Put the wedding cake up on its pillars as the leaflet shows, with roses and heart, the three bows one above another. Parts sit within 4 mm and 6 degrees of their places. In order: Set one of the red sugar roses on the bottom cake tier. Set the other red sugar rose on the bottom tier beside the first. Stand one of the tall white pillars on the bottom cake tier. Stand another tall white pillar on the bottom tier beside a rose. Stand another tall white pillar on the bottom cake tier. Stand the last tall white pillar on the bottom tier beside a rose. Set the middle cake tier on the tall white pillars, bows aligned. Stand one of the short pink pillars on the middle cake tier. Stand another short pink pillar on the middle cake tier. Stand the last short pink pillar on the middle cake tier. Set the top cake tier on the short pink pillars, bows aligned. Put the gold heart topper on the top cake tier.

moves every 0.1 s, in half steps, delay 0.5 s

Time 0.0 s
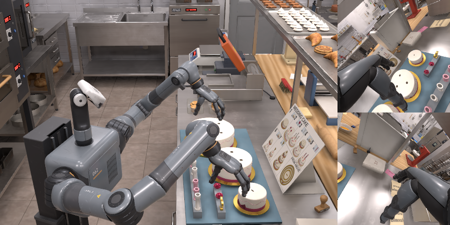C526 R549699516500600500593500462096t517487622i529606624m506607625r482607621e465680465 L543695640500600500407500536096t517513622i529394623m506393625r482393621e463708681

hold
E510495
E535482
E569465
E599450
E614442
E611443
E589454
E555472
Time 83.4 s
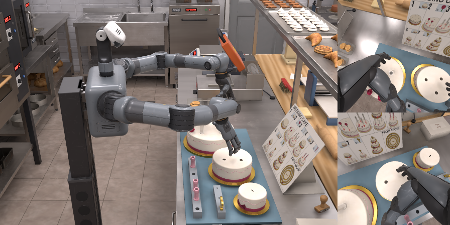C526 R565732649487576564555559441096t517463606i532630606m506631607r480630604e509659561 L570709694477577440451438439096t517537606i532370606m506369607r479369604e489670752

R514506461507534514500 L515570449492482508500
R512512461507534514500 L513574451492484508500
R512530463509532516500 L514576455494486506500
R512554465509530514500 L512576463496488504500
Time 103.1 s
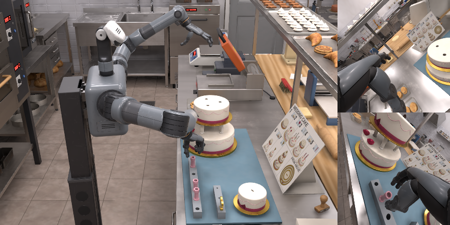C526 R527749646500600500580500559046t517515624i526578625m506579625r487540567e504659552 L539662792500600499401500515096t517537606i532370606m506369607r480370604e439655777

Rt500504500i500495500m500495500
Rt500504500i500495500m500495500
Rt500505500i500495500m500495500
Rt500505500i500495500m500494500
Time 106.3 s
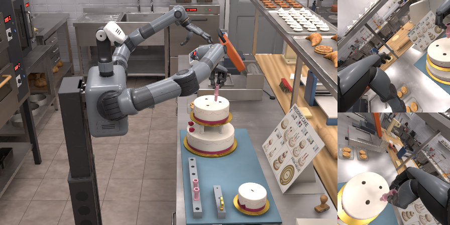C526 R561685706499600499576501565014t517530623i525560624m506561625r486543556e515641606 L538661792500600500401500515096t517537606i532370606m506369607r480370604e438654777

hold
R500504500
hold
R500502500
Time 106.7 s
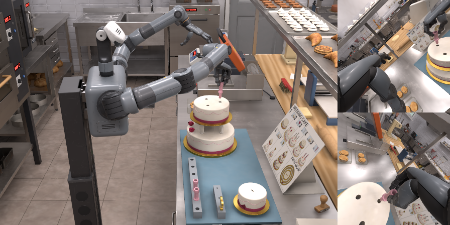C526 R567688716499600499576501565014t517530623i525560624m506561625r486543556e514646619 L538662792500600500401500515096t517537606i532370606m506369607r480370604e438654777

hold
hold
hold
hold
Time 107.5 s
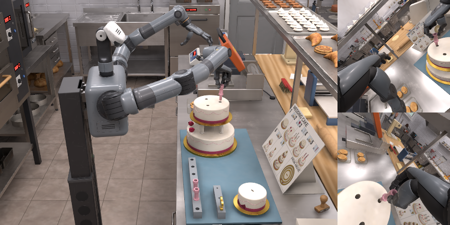C526 R568691716500600500576500565014t517530623i525560624m506561625r486543556e514647619 L538661792500600500401500515096t517537606i532370606m506369607r480370604e438654777

R504508500
R504510500
R502518500
R498526498
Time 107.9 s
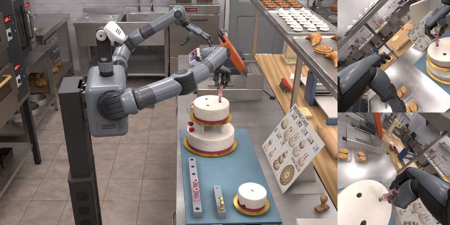C526 R566692716501600499576500565014t517530623i525560624m506561625r486543556e514647618 L539662792500600500401500515096t517537606i532370606m506369607r480370604e438654777

R498534498
R498536498
R498524500
R500508500
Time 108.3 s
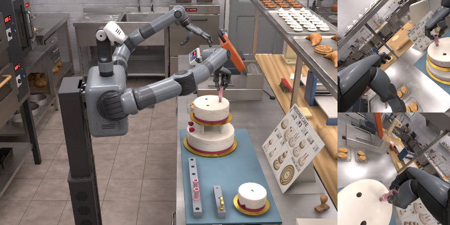C526 R567694716501600499576500565014t517530623i525560624m506561625r486543556e514648618 L538662792500600500401500515096t517537606i532370606m506369607r480370604e438654777

hold
hold
Rt501507498i500497499m500496498
R500496500t500499500i500499500m500499500
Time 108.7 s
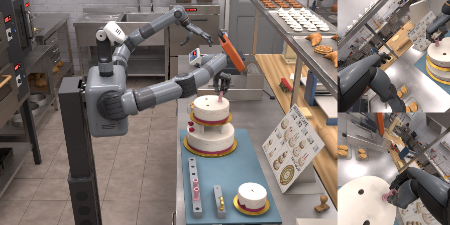C526 R567701716501600499576500565014t517530623i525560624m506561625r486543556e515650618 L538662792500600500401500515096t517537606i532370606m506369607r480370604e438654777

R500494500i500501500m500501500
R500488500t500499500i500502500m500502500
R500470500t500499500i500503500m500503500
R498452494t500498500i500503500m500503500
R489452473500502500500t500492500i501510500m500510500r500499504
R481466445500504500500t500487500i501515500m500514499r500499505
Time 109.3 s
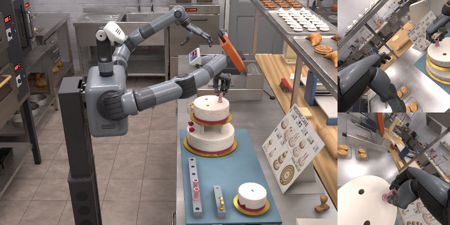C526 R567701716501600499576500565016t517528623i525560624m506561625r486543556e515651618 L538662792500600500401500515096t517537606i532370606m506369607r480370604e438654777

R476496419500506500500t500490500r500499505
R471526405500506502500i501508500m500507500r500499505e507482400
R469542400500506502500r500499505
R467546402500506502500r500499504
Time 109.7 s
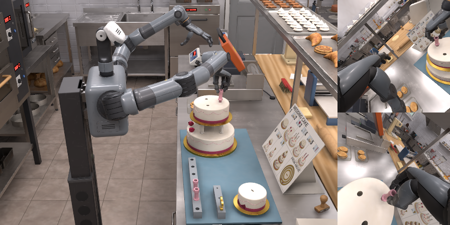C526 R567695715501600499576500565020t517527624i525563624m506564625r486543556e514648617 L539662792500600500401500515096t517537606i532370606m506369607r480370604e438654777

R467546404498506502500r500499503
R467546404498508502500
R467546404500508502500
R467546402500506502500
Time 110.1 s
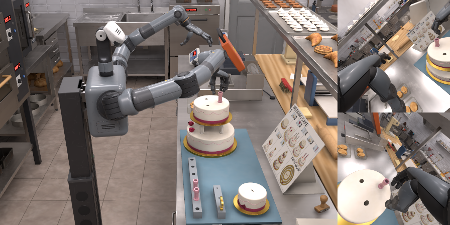C526 R562694701501600499578499562045t517516624i526577624m506578624r487541562e516643600 L538662792500600500401500515096t517537606i532370606m506369607r480370604e438654777

R467548402498506502500
R469546404498506500500
R469544406500506500500
R467544406500506502500
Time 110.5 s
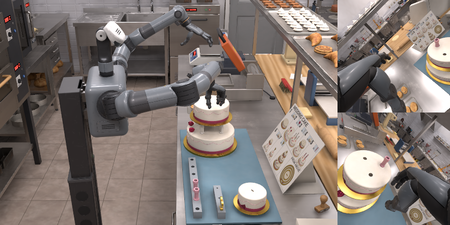C526 R555703680501600500581499558047t517515624i526578624m506579625r487540566e514642579 L539662792500600500401500515096t517537606i532370606m506369607r480370604e438654777

R467544406498508502500e444500429
R469544404498508502500
R469544406500506502500
R467544406500506500500
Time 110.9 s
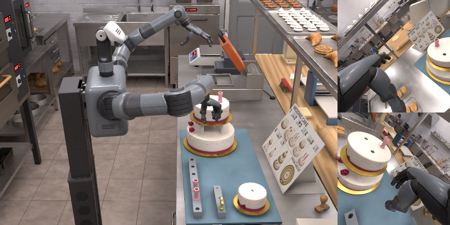C526 R547713659501600500584499554047t517515624i526578624m506579625r487540567e506644561 L539661791500600500401500515096t517537606i532370606m506369607r480370604e438654777

R469544406500506500500
R469544406500506502500
R469544406500508502500
R469546410500508500500
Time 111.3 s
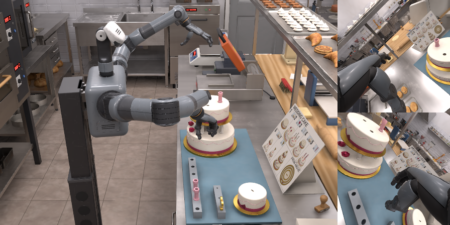C526 R540723638500600500587500550047t517515624i526578624m506579625r487540567e494645545 L538661792500600500401500515096t517537606i532370606m506369607r480370604e438654777

R474552425
R481556445498504500500
R492550468
R499538490
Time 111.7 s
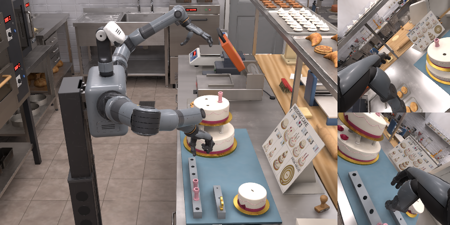C526 R533733617500600500589500546047t517515624i526578624m506579625r487540567e477647533 L538661791500600500401500515096t517537606i532370606m506369607r480370604e438654777

R502522500
R500508500500500500500
hold
hold
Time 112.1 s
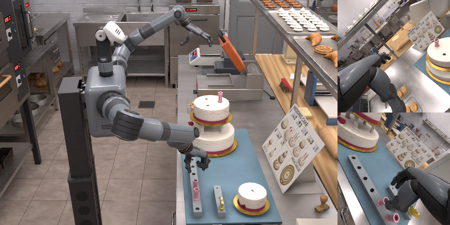C526 R527744601501600500591499542047t517515624i526578624m506579625r487540567e464647528 L538661791500600500401500515096t517537606i532370606m506369607r480370604e438654777

hold
hold
R502508500t500503500i500498500m500497500
R500518500t500505500i500496500m500494500
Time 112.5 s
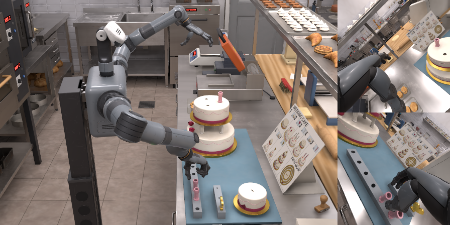C526 R527749599500600500591500542047t517515624i526578624m506579625r487540567e467649528 L539662792500600500401500515096t517537606i532370606m506369607r480370604e438654777

R498524500t500505500i500495500
R500524500t500504500i500496500m500494500
R500522500t500504500i500496500m500494500
R500518500t500504500i500496500m500494500
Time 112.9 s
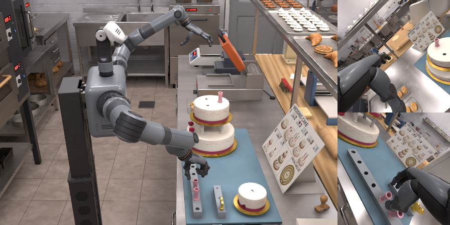C526 R527749599500600500591500542047t517515624i526578624m506579625r487540567e466649528 L538661791500600500401500515096t517537606i532370606m506369607r480370604e438654777

R500512500t500504500i500496500m500494500
Rt500504500i500496500m500494500
Rt500504500i500496500m500494500
Rt500504500i500496500m500494500
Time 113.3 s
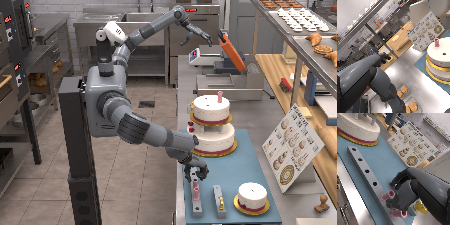C526 R527754599500600500591500542037t517520624i526573624m506573625r487540567e469651529 L538661792500600500401500515096t517537606i532370606m506369607r480370604e438654777

Rt500504500i500496500m500494500
Rt500504500i500496500m500494499
R500496500t500499500i500496500m500499499
R500474500i500496500
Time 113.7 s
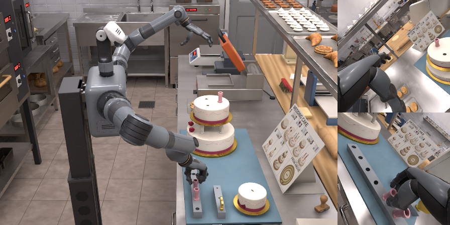C526 R527757599500600500591500542026t517524624i526569624m506565625r487540567e471652529 L539662792500600500401500515096t517537606i532370606m506369607r480370604e438654777

R500450500i500496500
R498434504i500496500
R499428510t500505499i500499500m500499500
R506426532500496500500t500510498i500498499m500497499r500500499
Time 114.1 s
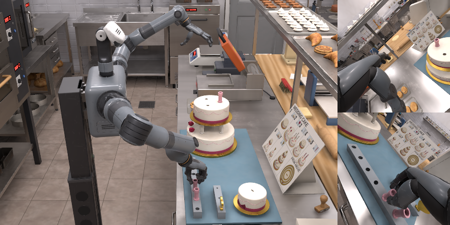C526 R527756599500600500591500542018t517527624i525564624m506560626r487540567e471652529 L538661792500600500401500515096t517537606i532370606m506369607r480370604e438654777

R511430559500494502500t501515497i500496498m500495498r500500497
R514438579500492502500t501511498i500496498e553490521
R517444593500492500500i500495498r500500497
R519446597500492500500m500494498r500500497
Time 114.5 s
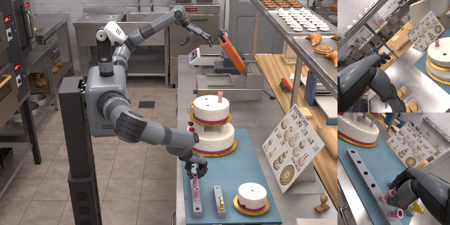C526 R527749599500600500591500541019t517525624i525561625m506560625r487540567e465648528 L539662791500600500401500515096t517537606i532370606m506369607r480370604e438654777

R517448597500492500500t501509498r500500497
R515446597500492500500m500495498r500500497
R515446595502492500500
R517448597502490498500r500501497
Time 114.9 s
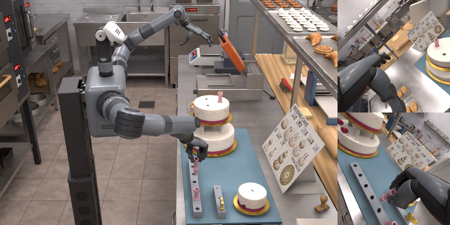C526 R529732611500600500589500545015t517529624i525561624m506560625r487540564e468645530 L538661791500600500401500515096t517537606i532370606m506369607r480370604e438654777

R517448597500490498500e564480571
R517446597500492500500e558478575
R517446597500492500500r500501498e550480575
R515446597502492500500
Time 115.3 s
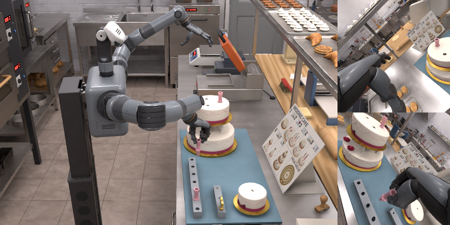C526 R533720632500600499587501550015t517528624i525561624m506559625r487540561e486643539 L538662792500600500401500515096t517537606i532370606m506369607r480370604e438654777

R515446597502492498500
R517446597502492498500
R517448597500490500500
R517452599500490500500t501511497i500494499m500494498r500501500
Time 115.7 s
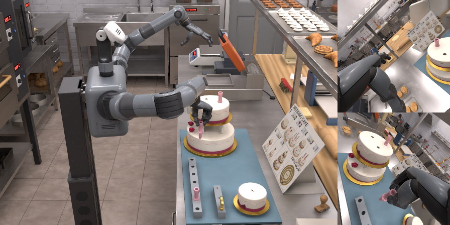C526 R537709653500600500583500556015t517528624i525561624m506559624r487541558e500640554 L539662791500600500401500515096t517537606i532370606m506369607r480370604e438654777

R518458603502490498500t501510498i500495499m500495498
R518466605502492498500t501511497m500494497
R518470605502492498500t501512497i499494498m500493497
R518476607502490500500t501513497i499493498
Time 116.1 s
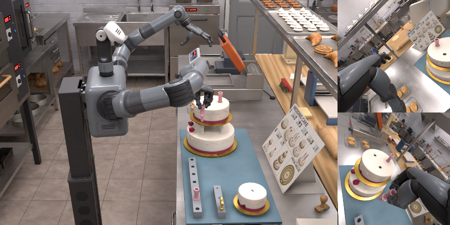C526 R541697675500600500579500561015t517528624i525561624m506559624r487542557e509637572 L538661791500600500401500515096t517537606i532370606m506369607r480370604e438654777

R520484607502490500500
R517502595502492498500
R514516577502494498500
R508524544502496498500
